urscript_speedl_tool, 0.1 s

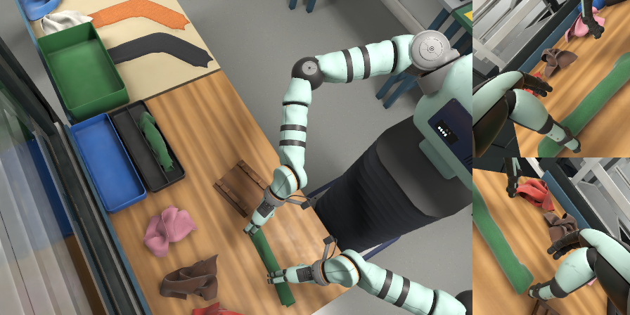R 155 1050 252, 1 100 -5, -73 -3 -69, 55, tips 12 6 105, 18 73 106, 4 73 105. L 229 1063 116, -17 98 9, 96 14 25, 81, tips 13 7 104, 18 -85 105, 4 -87 105. Base. Camera 1938, 8 91 40, 100 -8 0

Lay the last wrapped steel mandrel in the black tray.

speedl(in_tool([0.048, 0.023, 0.032, -0.06, 0.07, 0.04]), a=5) # right
rq_move(81) # right
set_thumb([0.000, -0.017, 0.000]) # right
set_index([0.000, -0.002, -0.010]) # right
set_middle([-0.005, 0.013, 0.000]) # right
speedl(in_tool([-0.009, -0.015, 0.015, -0.07, -0.04, 0.07]), a=5) # left
rq_move(25) # left
set_thumb([0.000, -0.019, 0.002]) # left
set_index([0.000, 0.014, 0.000]) # left
set_middle([0.000, 0.027, 0.000]) # left
set_base([0.000, 0.000, 0.00])
